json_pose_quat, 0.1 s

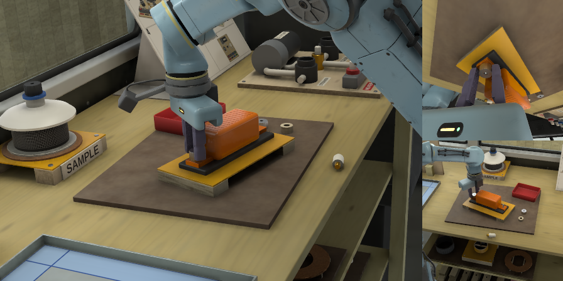R 563 -53 926, 1 0 -100, 77 -64 1, 25. Camera 97 807 1331, 42 -83 -38, -90 -43 -6
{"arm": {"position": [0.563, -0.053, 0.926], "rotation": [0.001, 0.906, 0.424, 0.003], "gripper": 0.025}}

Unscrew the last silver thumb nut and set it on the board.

{"arm": {"position": [0.563, -0.050, 0.926], "rotation": [0.003, 0.855, 0.519, 0.001], "gripper": 0.019}}
